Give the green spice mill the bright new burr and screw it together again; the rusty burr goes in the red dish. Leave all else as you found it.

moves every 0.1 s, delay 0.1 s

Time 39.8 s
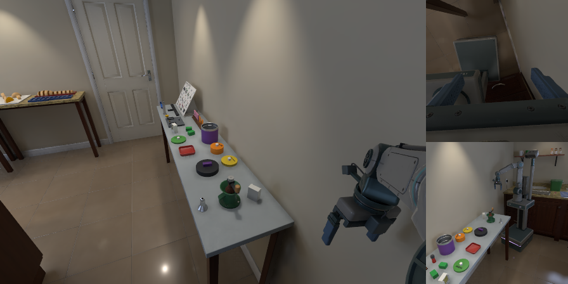C530 R584617324499600499600501508110e537530255 E495530

hold
E495510
E484534
E470561
E462578
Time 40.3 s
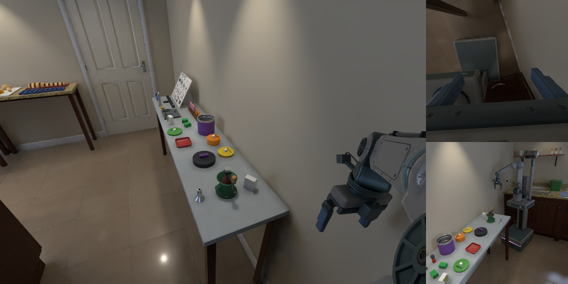C534 R581615327499600499599501511110e536528257 E493534

E465572
E477548
hold
hold
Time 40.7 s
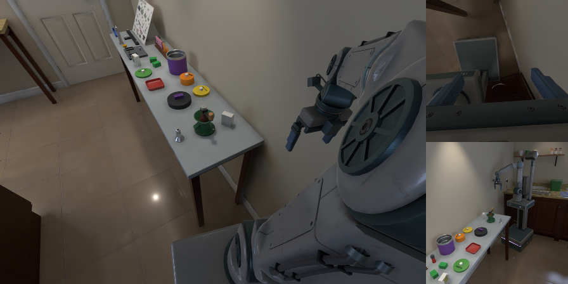C550 R567610339499600499597501525110e532522263 E486550

hold
hold
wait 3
B500500504
B501500511
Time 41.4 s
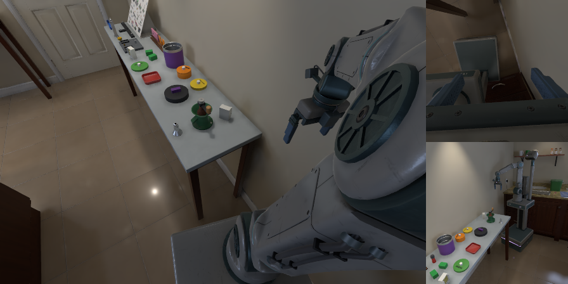C551 R566609340499600499597501525110e531522264 E485551

B503500521
B504500529
B504500535
B504500541
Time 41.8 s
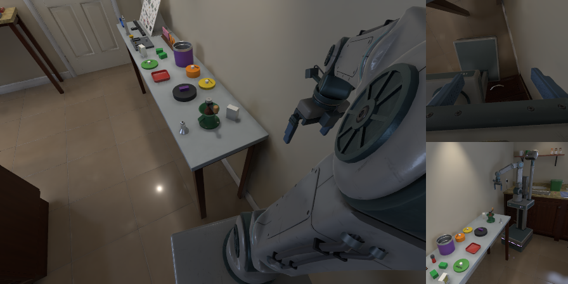C551 R566609340499600499597501525110e532522263 E485551

R499500500 B505500548
B506500555
B507500560
B508500565
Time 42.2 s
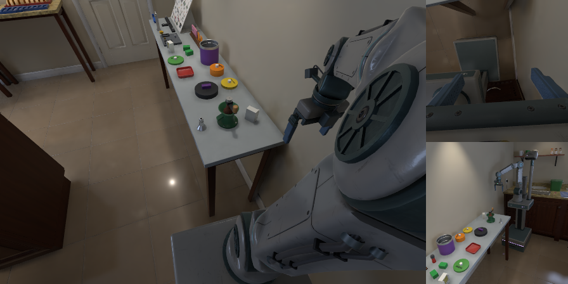C551 R566609340499600499597501525110e532522263 E485551

B508501570
B509501575
B509501579
B509501581
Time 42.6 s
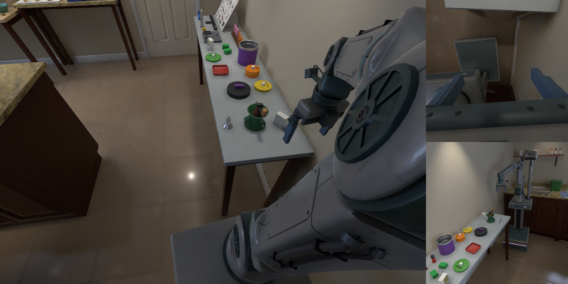C551 R566609340499600499597501525110e532522263 E485551

B509501583
B510501584
B510501586
B510501586
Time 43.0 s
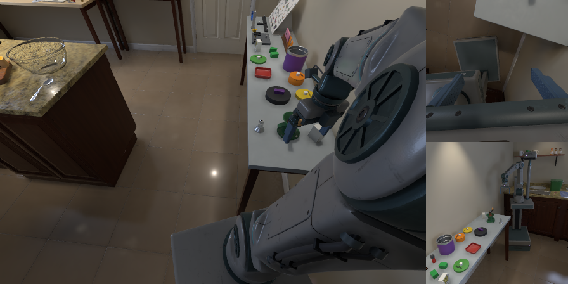C551 R566609340499600499597501525110e532522263 E485551

B510501585
B510501583
B509501581
B509501578
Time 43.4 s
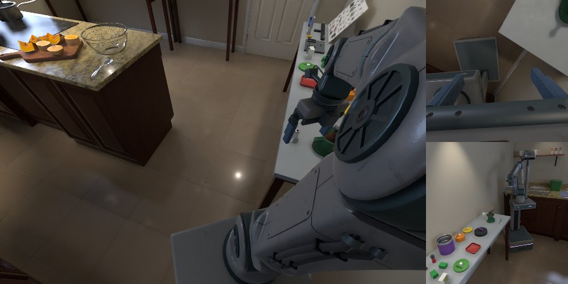C551 R566609340499600499597501525110e532522263 E485551

B508501575
B508501571
B508501566
B507501560
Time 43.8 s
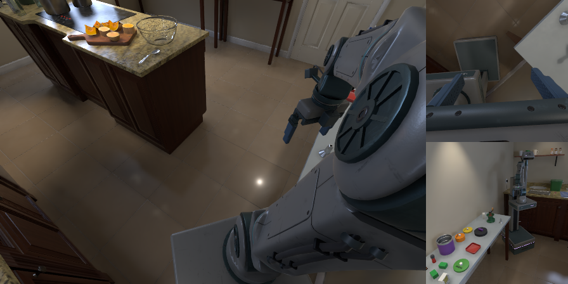C551 R566609340499600499597501525110e532522263 E485551

B506501554
B505501548
B505501542
B504501536
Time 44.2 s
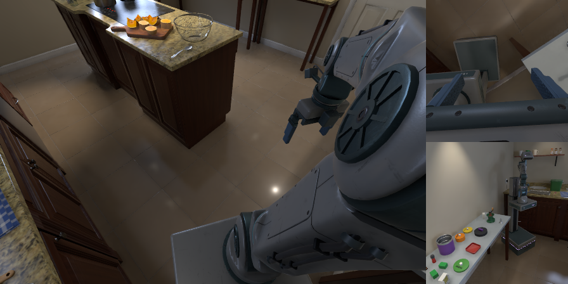C551 R566609340500600499597501525110e532522264 E485551

B503501528
B502501521
R501500500 B502500513
R501500500
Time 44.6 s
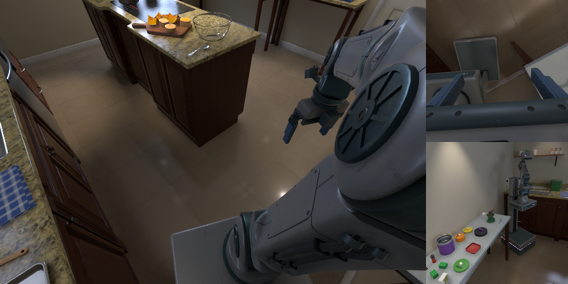C551 R566609340500600499597501525110e532522264 E485551

B503500498
B507500492
B514500486
B521500479
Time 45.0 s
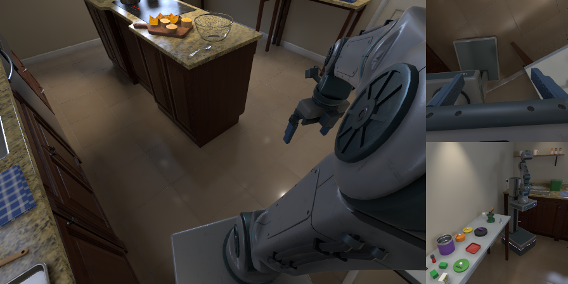C551 R566609340499600499597501525110e532522264 E485551

B527500472
B533499466
R501500500 B539499461
B544498457
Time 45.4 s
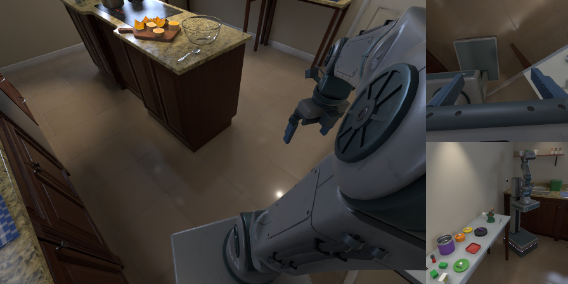C551 R566609340499600499597501525110e532522262 E485551

B549498452
B554497448
B558497445
B561496442
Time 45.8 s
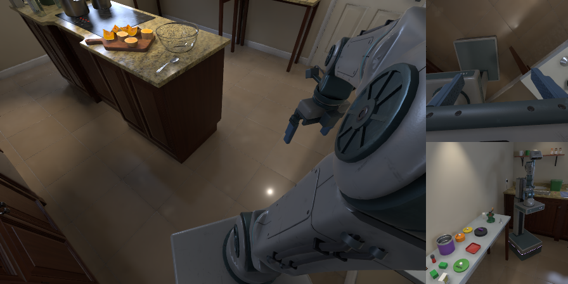C551 R566609340499600499597501525110e532522261 E485551

B565496440
B568495438
B570495437
B572494435
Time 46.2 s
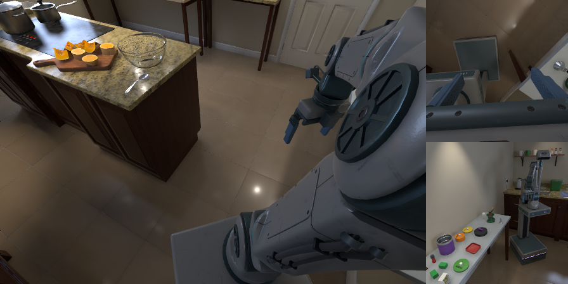C551 R566609340500600499597501525110e533522260 E485551

B574494436
B574494436
B574495438
B574495438
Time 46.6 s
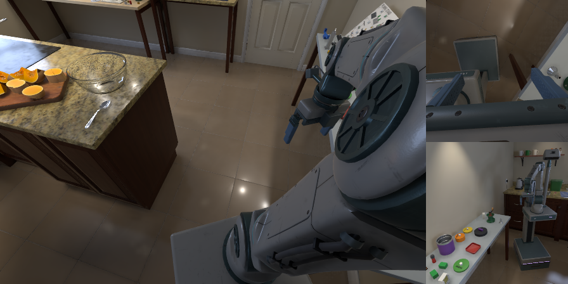C551 R566609340500600499597501525110e533522260 E485551

B573495438
B572495438
B570495440
B567495442
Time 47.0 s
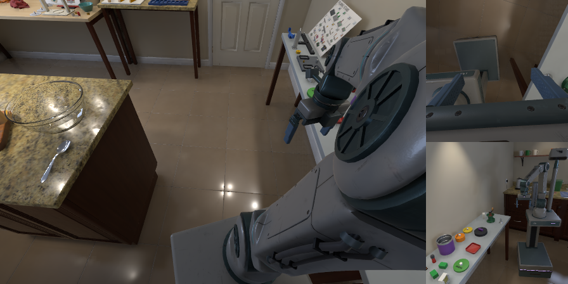C551 R566609340500600499597501525110e532522260 E485551

B563496445
B560496450
B557496453
B553497456
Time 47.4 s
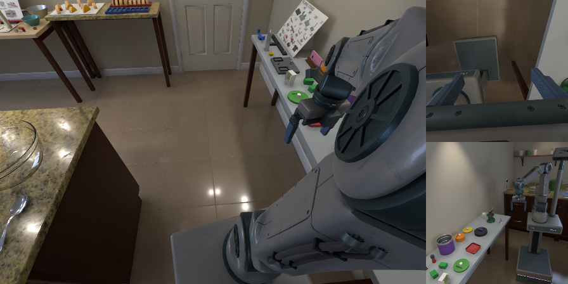C551 R566609340499600499597501525110e532522261 E485551

B547497462
B542498466
B537498471
B531498477
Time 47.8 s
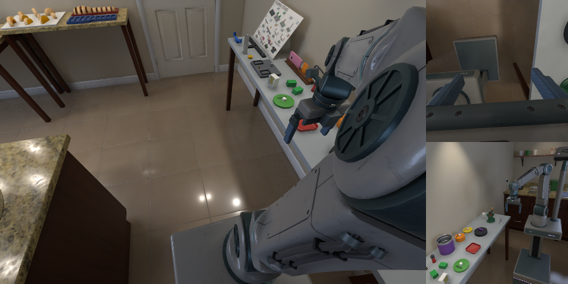C551 R566609340499600499597501525110e532522262 E485551

B525499483
R500500499 B519499490
B513499494
B507499496
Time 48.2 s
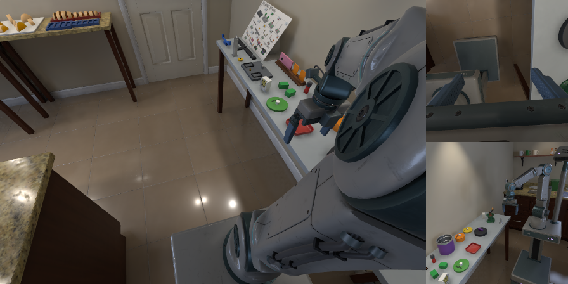C551 R566609340499600499597501525110e532522263 E485551

R500499499 B502499497
B500499491
B499499480
B500499469
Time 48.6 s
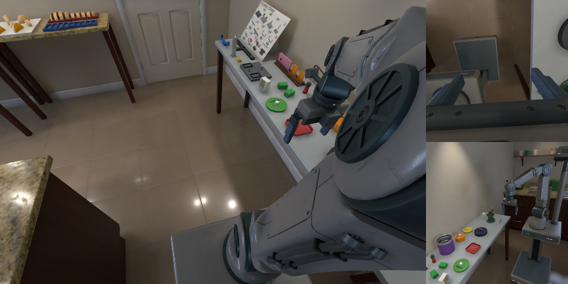C551 R566609340500600499597501525110e531522264 E485551

B500499460
R501500500 B500499453
B500499446
B500499440
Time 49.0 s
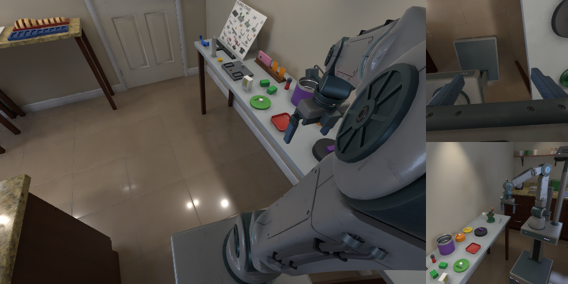C551 R566609340500600499597501525110e531522264 E485551

B500499434
B499499429
B499499424
B499499421
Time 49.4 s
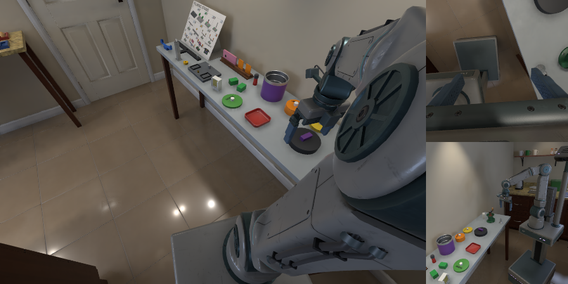C551 R566609340499600499597501525110e531522264 E485551

B499499418
B499499417
B499499416
B499499417
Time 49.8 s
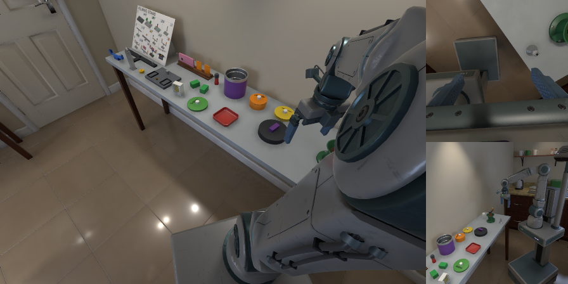C551 R566609340499600499597501525110e531522264 E485551

B499499420
B499499423
B499499427
B499499432
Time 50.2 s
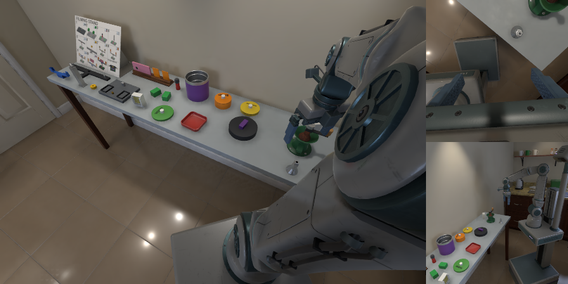C551 R566609340499600499597501525110e531522264 E485551

B499499439
B499499446
B499499453
B499499461
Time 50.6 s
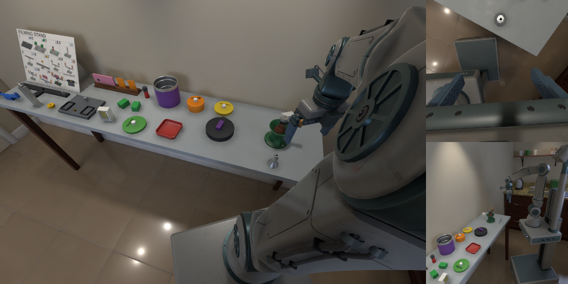C551 R566609340499600499597501525110e531522264 E485551

B499499470
B499498480
R499500500 B499498489
hold
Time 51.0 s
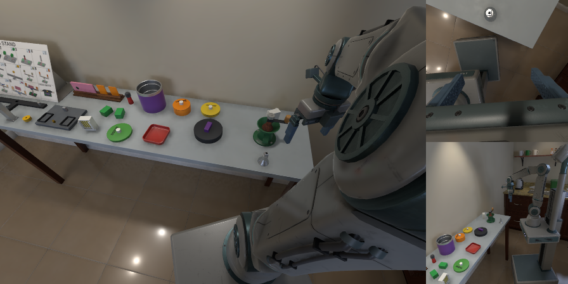C551 R566609340499600499597501525110e531522264 E485551

hold
hold
R500503508500512500460 B500500500
R499506516500525500460
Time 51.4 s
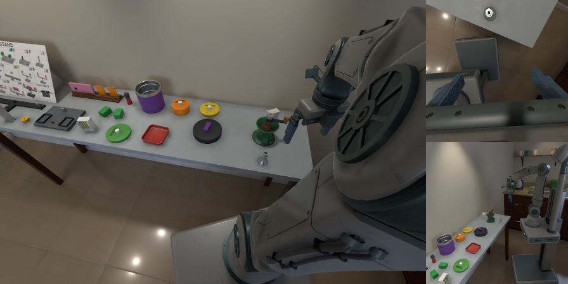C551 R566609340499600499597501524110e531522264 E485551

R498510524500534500460
R498511527500539500469
R498511528500542500500
R498511529501543500500
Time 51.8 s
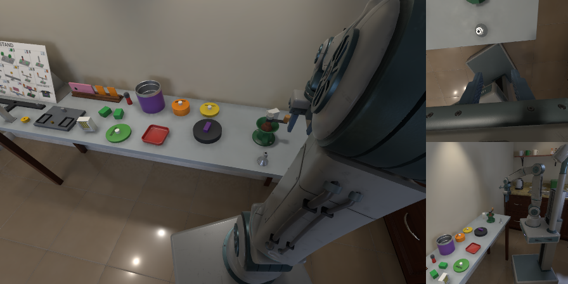C551 R565614351499600499596500472046e531522275 E485551

R498511528501543500500
R498511528501543500500
R498511529500543501500
R498511528500543501500
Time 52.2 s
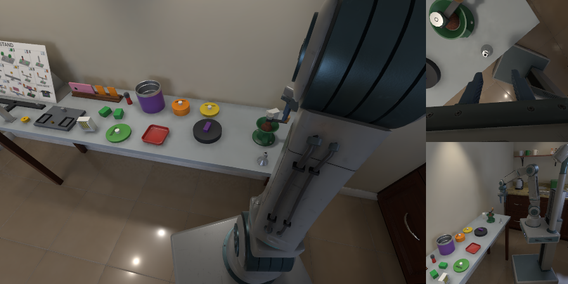C551 R564619363499600500560500420046e531523288 E485551

R498511528501543500500
R497511528501543500500
R498511528500543500500
R498512528500543500500
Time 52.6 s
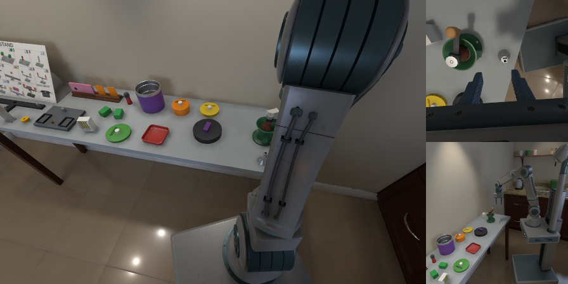C551 R563623375499600500500500400046e530526301 E485551

R498512528501543500500
R498511528501543500500
R498511528500543500500
R498511528500543500500
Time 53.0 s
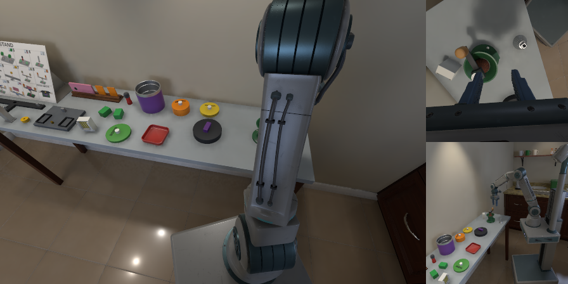C551 R563629387500600500440500420046e527530314 E485551

R498511528500543500500
R498511527501542500500
R498509523501535500500e487516524
R498506517500525500500e490513518
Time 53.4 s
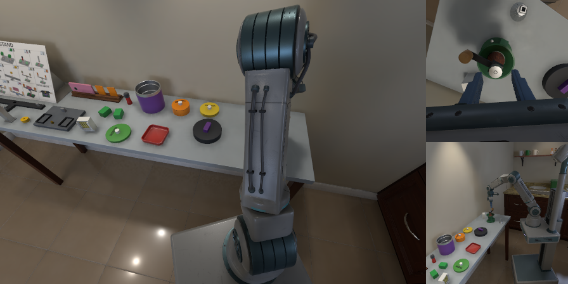C551 R562634398500600500405500470046e523538326 E485551

R499503509500514500500e495507509
hold
hold
hold
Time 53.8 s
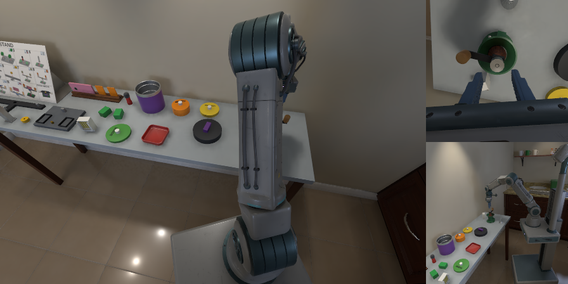C551 R562635402500600500401500488046e520541332 E485551

R500512500500497500500
R500523499500495500500
R500526499500495500500
R500521499
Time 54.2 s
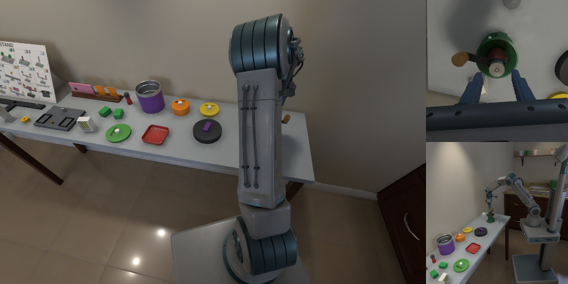C551 R562641401500600500401500483046e521543333 E485551

R500517500501498500500
R499514500
R500509500500500500500
R500504500
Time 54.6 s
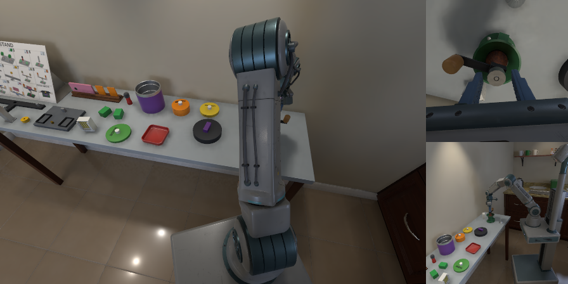C551 R561648401500600500402500481046e521545336 E485551

hold
hold
R500500500500500500460
R500500500500500500460
R500500500500500500460
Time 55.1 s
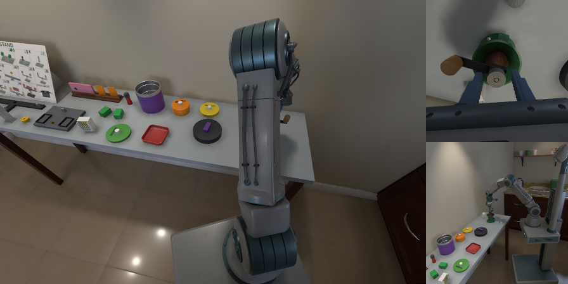C551 R561649401500600500402500481041e521545336 E485551

hold
hold
hold
R500500500500485500500
R500500500500469500500
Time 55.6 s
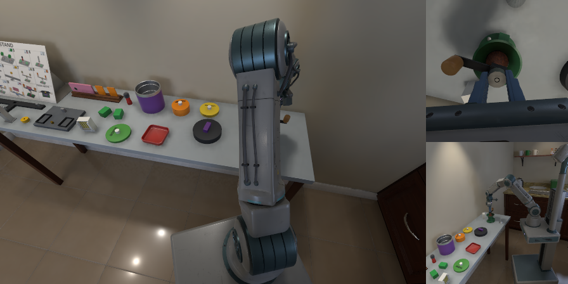C551 R562649401500600500402500479027e521545336 E485551

R500500500500456499500
R500500500500448499500
R500500500500444499500
R500500500500443499500
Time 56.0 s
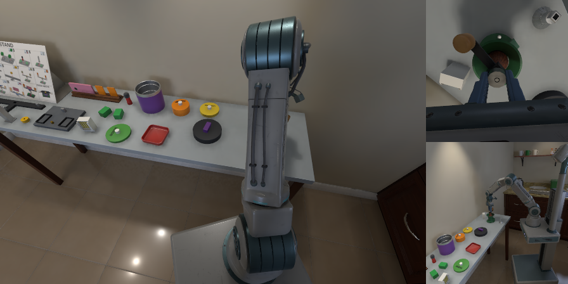C551 R561649402499600500437500423027e526544335 E485551

R500500499500443499500
R500500499500444499500
R500500499500444499500
R500500499500444499500
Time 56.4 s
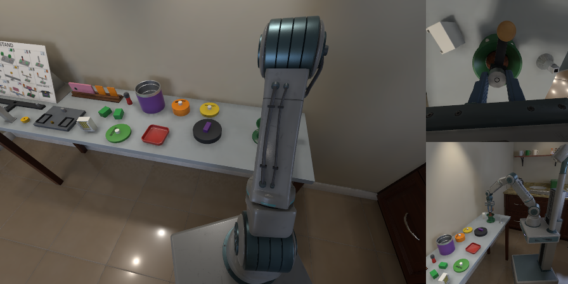C551 R561649401499600500515500401027e533542332 E485551

R500500499500444499500
R500500499500443499500
R500500499500443498500
R501500499500444498500
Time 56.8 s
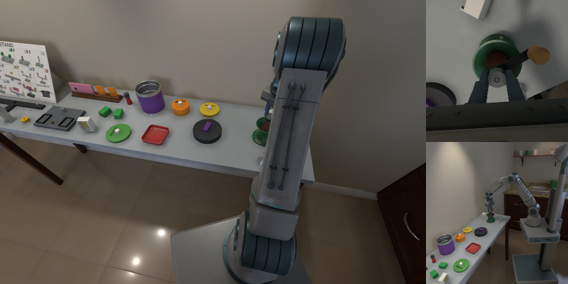C551 R561649402499600500584501446027e539541331 E485551

R501500499500444499500
R501500499499444499500
R501500499499444498500e516501496
R501500499499444498500
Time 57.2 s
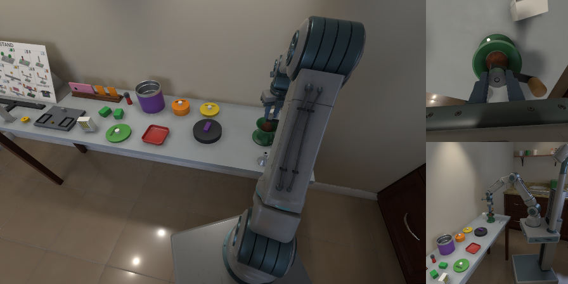C551 R561649402499600500597501526027e545541329 E485551

R501500499500443498500
R502500499500443498500
R502500499500444498500
R502500499500446498500
